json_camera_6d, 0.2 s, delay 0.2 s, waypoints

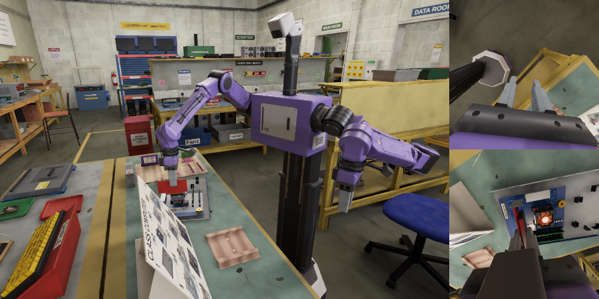R -210 132 1012, 2 94 35, -12 -34 93, 12. L 370 170 761, 1 94 34, -63 27 -73, 33. Base. Camera 599, -2 -94 -34
{"right": {"position": [-0.210, 0.132, 1.012], "rotation": [-0.993, 0.056, -0.106, -0.119, -0.344, 0.931], "gripper": 0.012}, "left": {"position": [0.370, 0.170, 0.761], "rotation": [0.778, 0.204, -0.594, -0.628, 0.272, -0.729], "gripper": 0.033}, "base": [0.000, 0.000, 0.000]}

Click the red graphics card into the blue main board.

{"right": {"position": [-0.209, 0.184, 1.015], "rotation": [-0.994, 0.053, -0.098, -0.110, -0.333, 0.936], "gripper": 0.000}, "left": {"position": [0.369, 0.169, 0.762], "rotation": [0.772, 0.206, -0.601, -0.635, 0.267, -0.725], "gripper": 0.033}, "base": [0.000, 0.000, 0.000]}
